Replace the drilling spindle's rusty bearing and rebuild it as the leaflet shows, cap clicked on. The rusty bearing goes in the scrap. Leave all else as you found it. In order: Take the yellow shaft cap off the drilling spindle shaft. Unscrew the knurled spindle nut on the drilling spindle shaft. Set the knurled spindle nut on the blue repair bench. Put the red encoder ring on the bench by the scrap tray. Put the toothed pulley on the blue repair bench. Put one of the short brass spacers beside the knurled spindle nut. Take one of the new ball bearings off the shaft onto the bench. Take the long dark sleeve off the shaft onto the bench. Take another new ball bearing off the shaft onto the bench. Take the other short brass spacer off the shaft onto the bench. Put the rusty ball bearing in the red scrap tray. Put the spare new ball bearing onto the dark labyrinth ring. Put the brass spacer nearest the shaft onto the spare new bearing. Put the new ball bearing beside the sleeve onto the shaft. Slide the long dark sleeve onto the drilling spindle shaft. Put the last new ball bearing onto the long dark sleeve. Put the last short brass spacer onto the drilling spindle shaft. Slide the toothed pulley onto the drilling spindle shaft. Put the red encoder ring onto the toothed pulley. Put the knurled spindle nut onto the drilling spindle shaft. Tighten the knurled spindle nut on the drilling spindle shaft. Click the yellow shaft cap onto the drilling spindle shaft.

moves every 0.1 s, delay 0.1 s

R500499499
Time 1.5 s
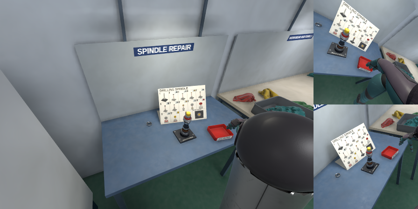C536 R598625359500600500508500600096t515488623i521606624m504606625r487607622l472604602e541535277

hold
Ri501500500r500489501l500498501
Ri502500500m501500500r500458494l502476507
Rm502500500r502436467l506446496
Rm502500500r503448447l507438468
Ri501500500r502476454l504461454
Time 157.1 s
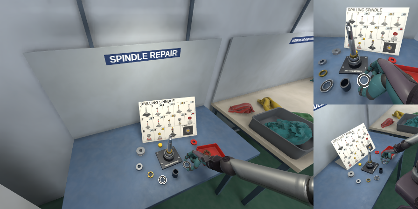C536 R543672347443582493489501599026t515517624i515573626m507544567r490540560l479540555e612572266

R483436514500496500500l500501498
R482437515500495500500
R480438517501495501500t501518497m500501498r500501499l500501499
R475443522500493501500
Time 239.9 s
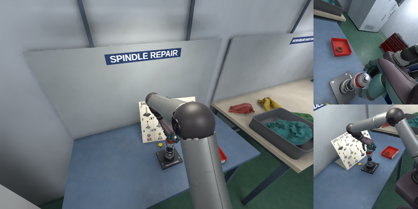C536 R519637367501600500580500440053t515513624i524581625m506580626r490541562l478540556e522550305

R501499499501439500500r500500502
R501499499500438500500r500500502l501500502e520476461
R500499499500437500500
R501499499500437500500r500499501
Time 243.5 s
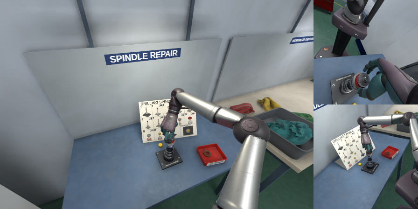C536 R519637367501600500456500410047t515516624i524578625m506578626r490540566l478539560e577577322

Rt500504500i500495500m500494500
Rt499504500i500495500m500494500
Ri500495500m500494500
Rt500499500i500495500m500499499
Rt500505499i499498499m500496498
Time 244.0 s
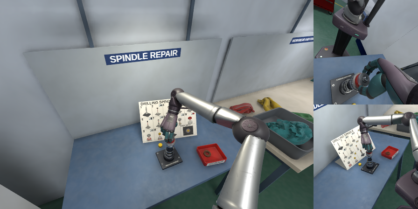C536 R519637367500600500457500410037t515519624i524571626m506572626r490540566l478539560e577577322

Rt501516497i499494498m500492497r500500497l501501498
Rt502525494i498489497m500487496
Rt502525493i499488497m499486495r500500497l501501497
R501500499500502500500t502525493i498487497m499485495r500500497l501500497
R501500499500513500500r500500497
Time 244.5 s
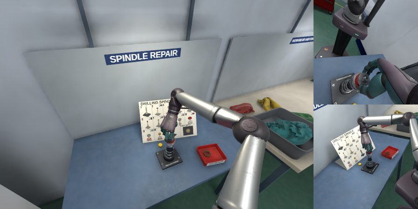C536 R519638367500600500457500410033t516522624i524570625m506571625r490540563l479540557e577577322

R501499499500527500500i498487497r500500497l500500498
R501499499501542500500r500500497l500500498
R500499499501553500500e528479463
R500499499500560500500r500501497l500501498
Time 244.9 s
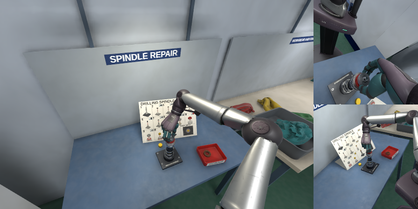C536 R519638367501600500428501431033t515522624i524570625m506571625r490540560l479540554e581574318

R501499499500563501500
R501499499500563501500
R501499499501564501500r500501499l500501498
R500499499501564500500
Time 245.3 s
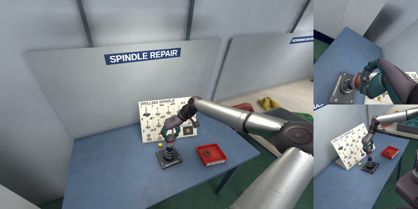C536 R519637367501600499400501500033t515522624i524570625m506570625r490541557l478541553e588562300

R500500499501564500500
R500500499500562500500r499501499
R501501499500560500500
R501500499501551500500
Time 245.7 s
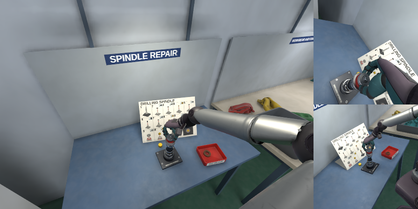C536 R519637368500600499423501564033t515522624i524570625m506570625r490542557l478541551e574544283

R501500498501540500500
R501500498501532500500
R501500498501529499500
R500500498500529499500
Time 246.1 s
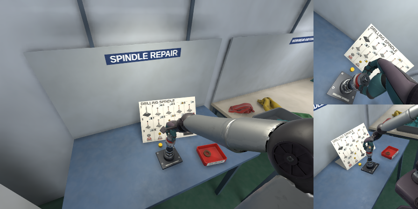C536 R519637368499600499467501595033t515522624i524569625m506570625r490542556l478542551e551535274

R500499498500530500500
R501499498500530500500
R501500498500531499500
R501500498500535499500
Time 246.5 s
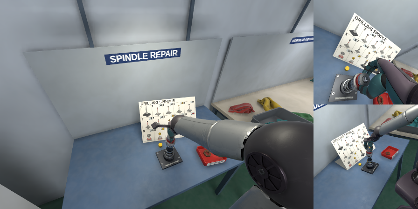C536 R519637368499600499508501600033t514522624i524570625m506570625r490542556l478542551e540534271

R501500499500544499500
R501499499500554499500
R500499499500560499500e479509534
R500499499500563498500
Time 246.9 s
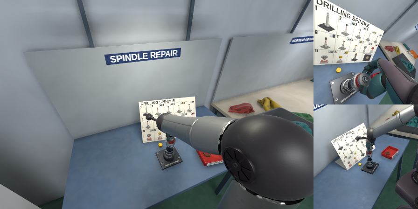C536 R519637368498600500560501580033t514522624i524570625m506570625r490542556l478542551e535535275

R500499498500563499500
R500499498500563499500
R500499498500563499500
R500499499499563499500
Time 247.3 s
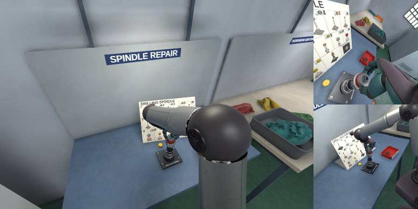C536 R519638368499600501599501515033t514522624i524569625m506570625r490542556l478542551e526540289

R500499499499562500500
R500499499499557500500e493525536
R500499499499548500500
R500499499499536500500
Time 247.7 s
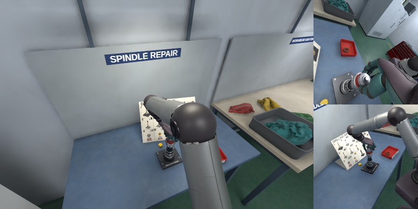C536 R520638368500600501583500445033t514522624i524570625m506570625r490542556l478542551e520549303

R500499499500521500500t505525493m500486496r500501499
hold
R500499499
hold
